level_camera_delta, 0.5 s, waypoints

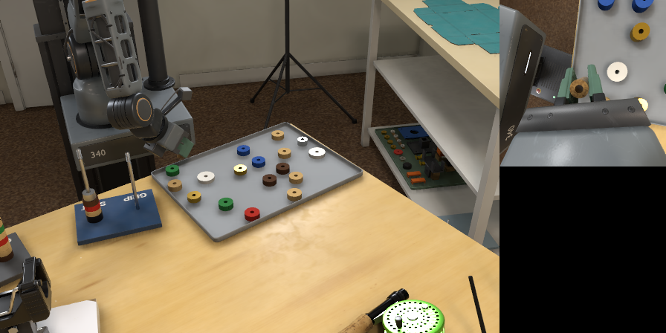R -185 658 1101, 42 76 49, 76 -1 -65, 19. Base. Camera 729, -2 55 84, 100 4 0

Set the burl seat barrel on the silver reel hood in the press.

R406364400500479501494 B500500500
